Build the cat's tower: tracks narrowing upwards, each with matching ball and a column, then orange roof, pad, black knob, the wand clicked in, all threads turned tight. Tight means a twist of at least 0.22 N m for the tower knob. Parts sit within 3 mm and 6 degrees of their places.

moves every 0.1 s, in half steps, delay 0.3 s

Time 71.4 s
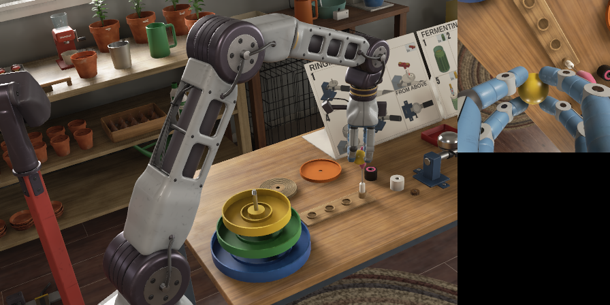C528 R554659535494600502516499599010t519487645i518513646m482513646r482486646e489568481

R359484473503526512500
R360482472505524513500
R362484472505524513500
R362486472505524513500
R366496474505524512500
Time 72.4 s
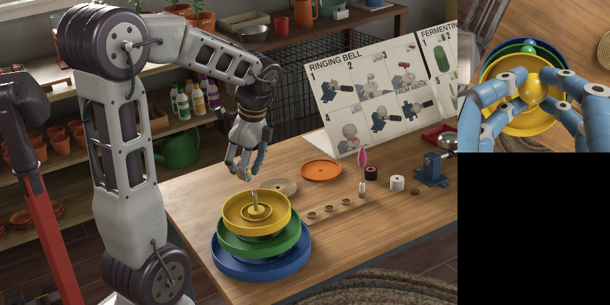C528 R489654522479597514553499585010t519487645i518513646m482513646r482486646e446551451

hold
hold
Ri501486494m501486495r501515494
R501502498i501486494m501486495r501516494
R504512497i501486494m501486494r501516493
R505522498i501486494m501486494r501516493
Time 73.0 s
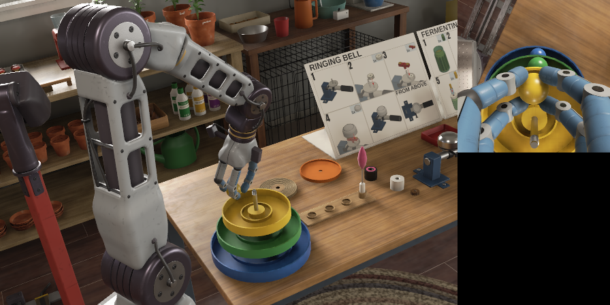C528 R482664521478596515557500582010t519487645i518513646m482513646r482486646e446551451

R504528500i501486494m501486494r501515493
R501528498t499506498i501489496m501489496r501512495
R501524498t500502500i500496499m500496499r500504499
R500514500t500499500i500501500m500501500r500499500
R500508500
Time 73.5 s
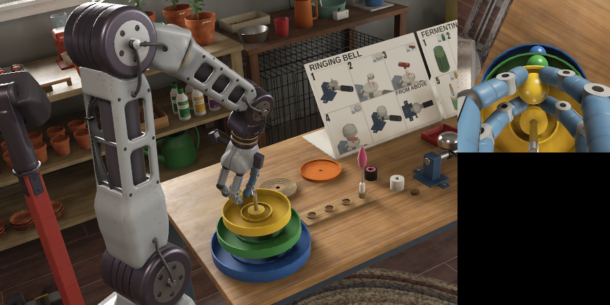C528 R483669521478596515557500582010t519487645i518514646m482513646r482486646e448551453

Ri500501500m500501500
Rt500499500m500501500r500499500
Rt500497500i500503500m500503500r500497500
Rt499493500i500506500m500506500r500494500
Rt499492500i500507500m500507500r500494500
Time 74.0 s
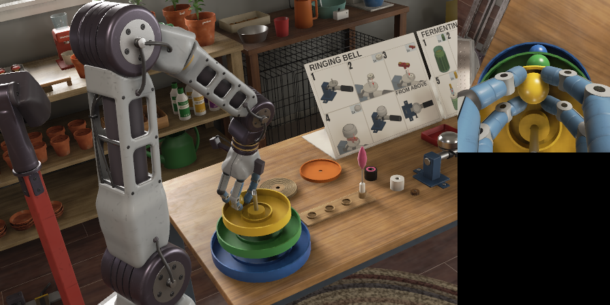C528 R483672520478596515557500582014t520486646i518515646m482515646r482484646e449551455

Rt499495500i500504500m500505500r500496500
Rt500499500m500502500r500499500
Rt500500501
R500488500t500498501i500503500m500503500r500497500
R502462501
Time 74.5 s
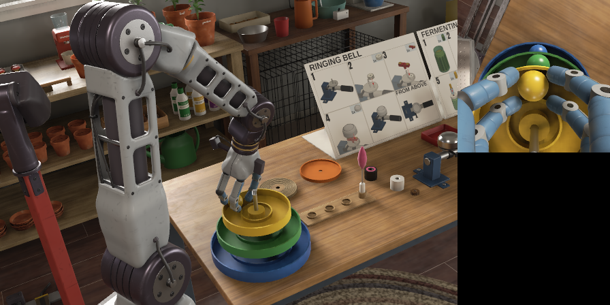C528 R483671520478596515557500582028t519478646i518522646m482522646r482478646e449551455

R509432504t500498500
R524408510
R552412521497500496500
R587440536495498496500
R617474548494496495500
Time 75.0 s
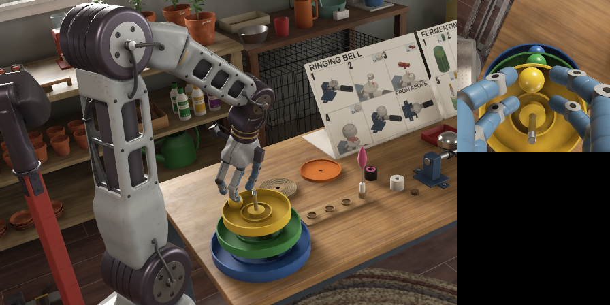C528 R483664521478596516557500582033t519476647i518524646m482525646r482475646e446551452

R630496553495496493500
R632504553494498490500
R632508553494498490500
R632508553494498490500
R632510553495496491500
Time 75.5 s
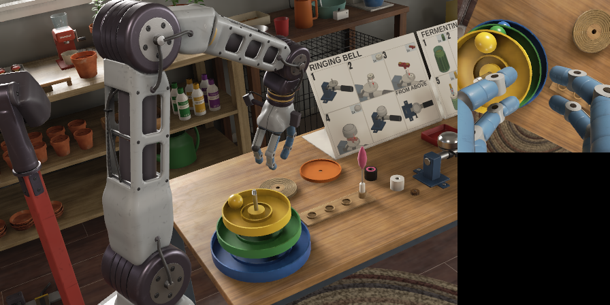C528 R509651531482598512555500583033t519475647i518525646m482525646r482475646e456552461

R631508555496496489500
R631508555496496489500
R631508555495498488500
R634510554494498490500
R630514553495498491500
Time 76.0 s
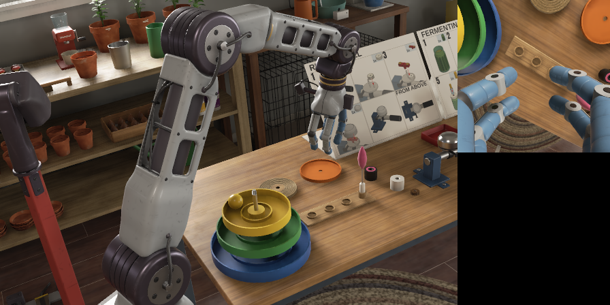C528 R543653545489599506553500585033t519475647i518525646m482525646r482475646e479563479

R627526551495496491500
R613552546497496492500
R591588538497498492500
R565612527
R542620518500500496500
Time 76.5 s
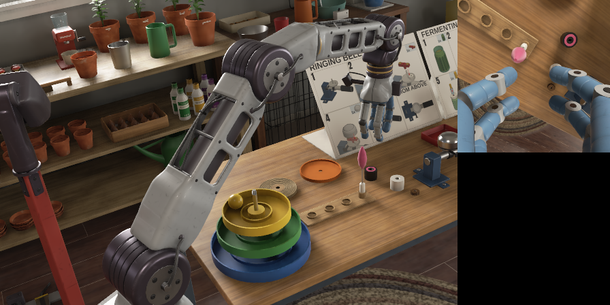C528 R575657559496600501550501586033t519475647i518525646m482525646r482475646e503585496

R526610511500500496500
R511582505
R503552504
hold
R500506500
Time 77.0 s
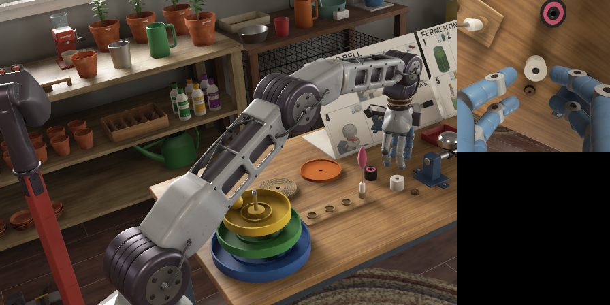C528 R588684564500600500550501586033t519475647i518525646m482525646r482475646e516608505

hold
hold
R500516500
R499532502
R499542502
R499538502t500502500i500499500m500499500r500501500
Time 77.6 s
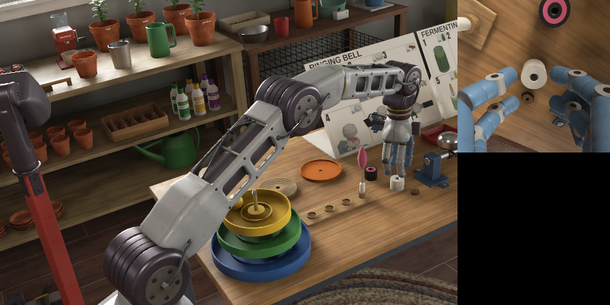C528 R589688564500600500550500586033t519475647i518525646m482525646r482475646e516609505

R500530500t500505500i500496500m500496500r500504500
R500520500
Rt500505500i500496500m500496500r500504500
Rt500505500i500496500m500496500r500504500
R500500500t500505500i500496500m500496500r500504500
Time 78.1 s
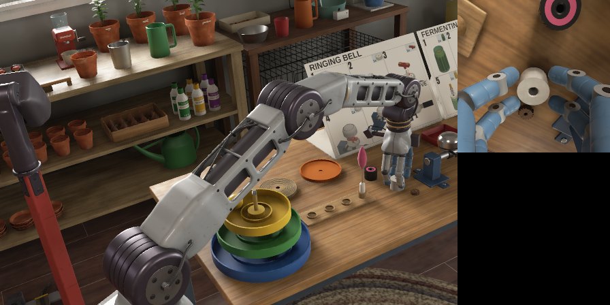C528 R588697564500600500550500586028t519478647i518523646m482523646r482477646e517612506

Rt500505500i500496500m500496500r500504500
Rt500505500i500496500m500496500r500504500
Rt499500500i500496500m500501500r500504500
Rt500499500i500496500m500501500r500505500
Rt500503499i500498499m500496499r500503499
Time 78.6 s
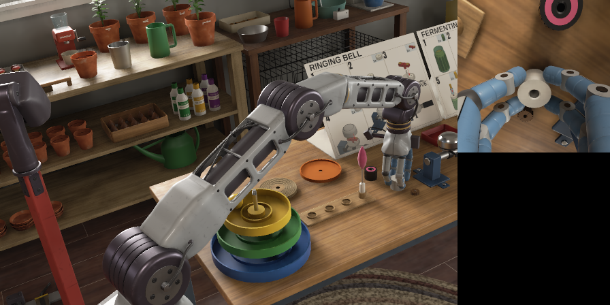C528 R589698564500600500550500586017t519485647i518518646m482519646r482482646e517612506

R500502500t500509497i500492497m500489497r500508497
Rt500513495i500486494m500483494r500513494
Rt500512495i500484493m500483493r500516493
hold
R500484500m500484494
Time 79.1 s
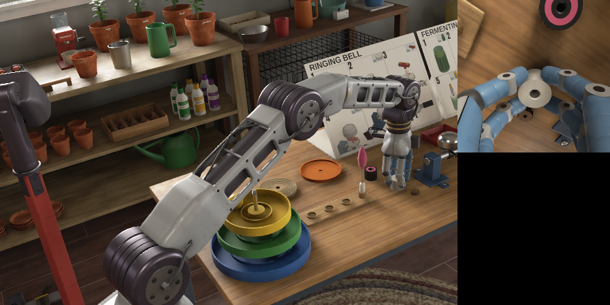C528 R589698564500600500550500586011t519488646i518515646m482517646r482485646e517612506

R500458500i500488495
R496420498t499507497
R489388495
R477368489
R465364481
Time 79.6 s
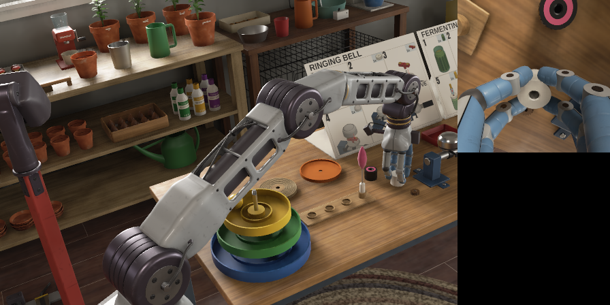C528 R589695564500600500550500586004t520492645i518512645m482516646r482485646e517611506

R447372472499502502500t499505498i500490496m500487495r500513495
R427386462499504502500t499506497i500489495m500485494r500515494
R406414452500506500500i500488495
R389448441500506500500
R376476435499506502500
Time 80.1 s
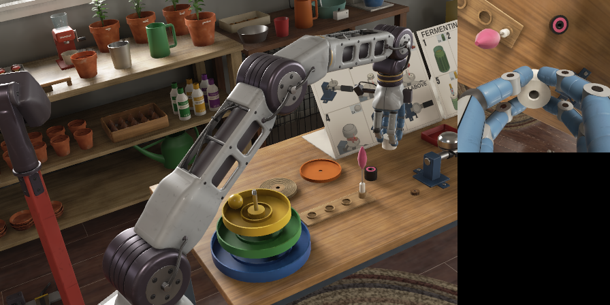C528 R580661560500600500551500586004t520492645i518512645m482516646r482485646e509594500

R372488433499506502500
R372492433499508502500
R372494433499508502500
R372494433499506502500
R372494433499506502500
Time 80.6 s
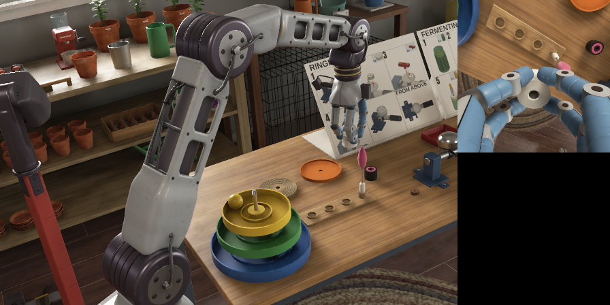C528 R550651544501600500556499583003t519493644i518512645m482516646r482485646e485567484

R372494433499506502500
R372494433499508502500
R376496435499506502500
R383500438499506502500
R405510449
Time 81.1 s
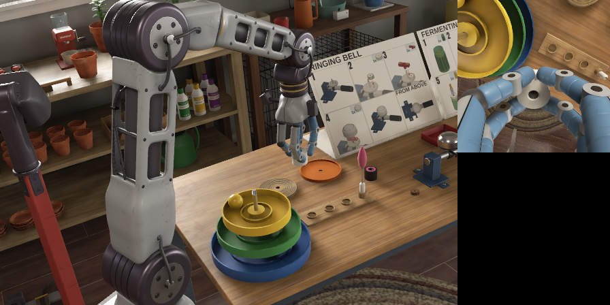C528 R518649526501600500561499580001t520494644i518511645m482516646r482484646e459554464

R434520466499504502500
R466526483
R486518493
R496512498
hold
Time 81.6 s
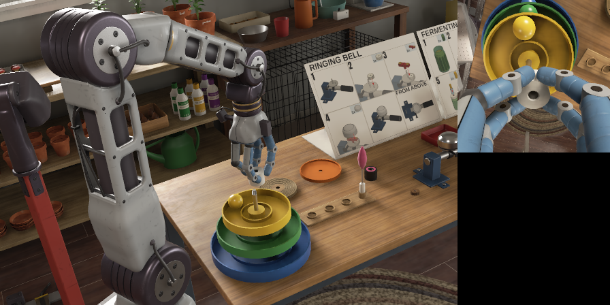C528 R494652513500600500564500577001t520494644i518511645m482516646r482484646e441550446

hold
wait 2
R500502500
R499506502
R499508502
R500510500
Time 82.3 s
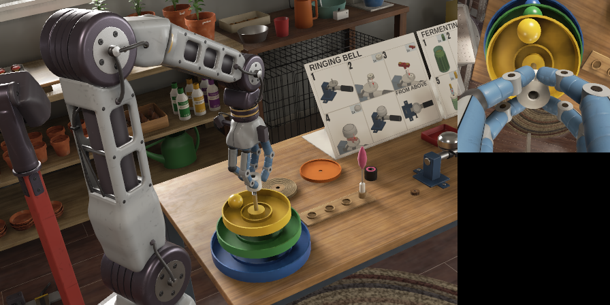C528 R493654513500600500564500577001t520494644i518511645m482516646r482484646e441550445

R500510500
R500510500
R498510499
R498510499
R500508500
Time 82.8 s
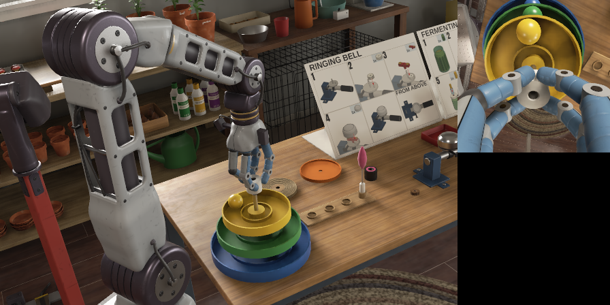C528 R493656513500600500564500577001t520494644i518511645m482516646r482484646e442550446

R502504501
hold
hold
hold
R498518499
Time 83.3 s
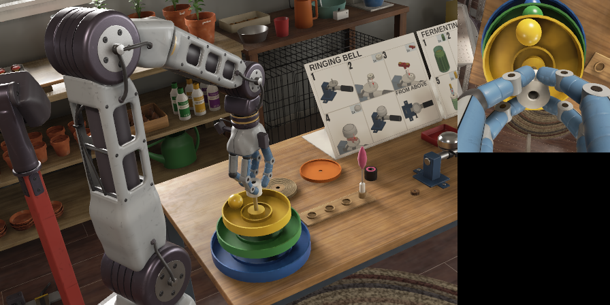C528 R493658513500600500564500577001t520494644i518511644m482516646r482484646e442550447

R498536499
R500548500
R500546500
R500536500t499500500i500494498m500490497r500511496
R498522499t499491502i500503501m500499500r500502499
R500508500t499485503i500510502m500505501r500496500
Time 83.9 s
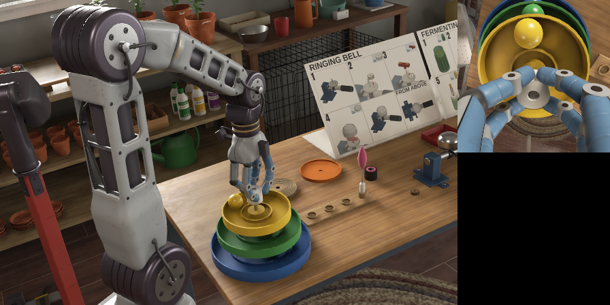C528 R493663513500600500564500577001t520494644i518511644m482516646r482484646e444551450

Rt499485503i500511502m500506501r500495500
R500502500t498488501i500510501m500506500r500495500
Rt499496500i500505500m500503500
Rt499500500i500501500m500501500r500499500
Rt500502500
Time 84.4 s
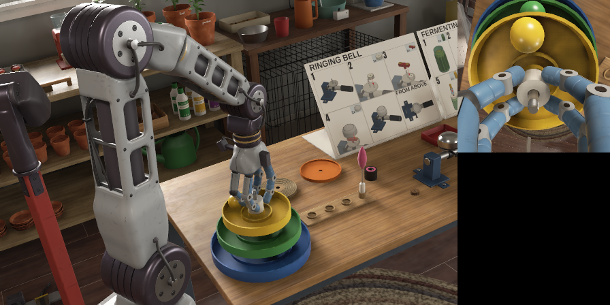C528 R493669513500600500564500577021t520481647i518518646m482519647r482481646e446551452

hold
hold
R500480500t500498500i500502500m500502500r500498500
R501460503t500494500i500505500m500505500r500495500
R506440510500502500500t500491500i500509500m500509500r500491500
R513434520500506500500t500490500i500511500m500511500r500489500
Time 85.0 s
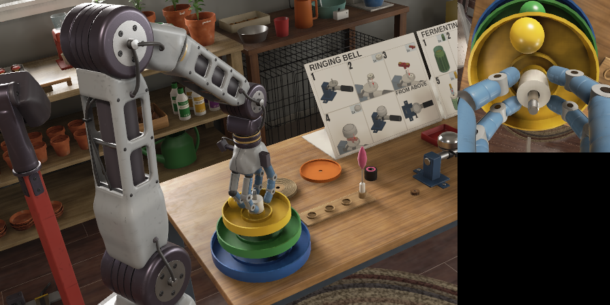C528 R493669513500600500564500577028t518478647i518522646m482522647r482478646e447551452

R526442542500512500500t500489500i500512500m500512500r500489500
R539462566500516500500t500489500i500512500m500512500r500488500
R552490585500520500500t500489500i500512500m500512500r500488500
R555508592500522500500t500489500i500512500m500512500r500488500
R555528592500522500500t500489500i500512500m500512500r500488500
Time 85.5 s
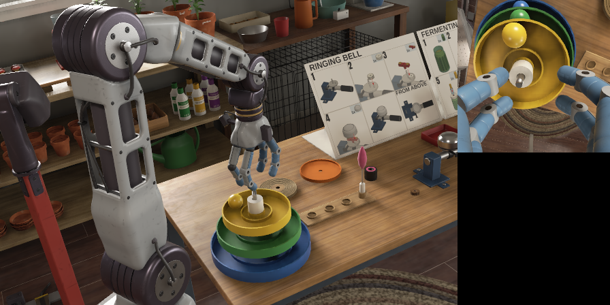C528 R497655519500600500568500573054t518465647i518535647m482535647r482465647e445551450

R554540589500522500500t500489500i500512500m500512500r500488500
R553548586501522498500t500489500i500512500m500512500r500488500
R552550585501522498500t500489500i500511500m500511500r500489500
R550550585503520499500t500488500i500511500m500511500r500489500
R552552585503520499500t500488500i500511500m500511500r500489500
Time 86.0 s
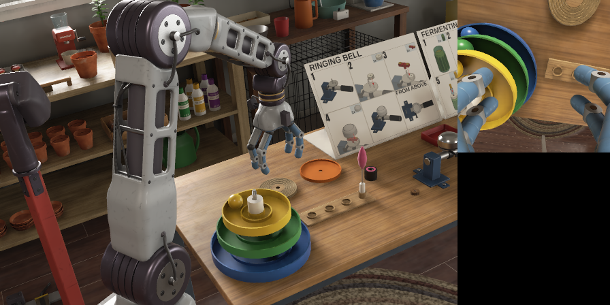C528 R509658540499600499580501560086t518449647i518551647m482551647r482449647e460555471

R552552585501520498500t500490500i500511500m500511500r500489500
R552552585501522498500
R552552585501522498500
R553550584503522499500
R553552584503520499500
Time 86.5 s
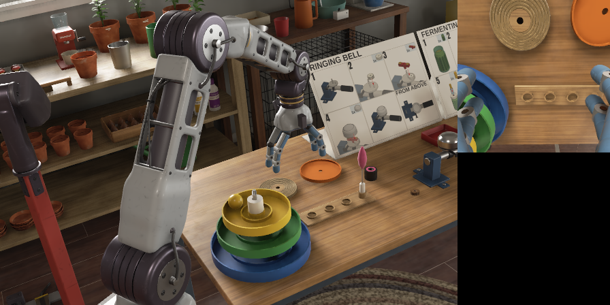C528 R523673564500600499590501543126t518429647i518571647m482571647r482429647e474567492

R553550584503520499500
R545546576501518498500
R538538563501516498500
R528528547501512498500
R520520532500508500500
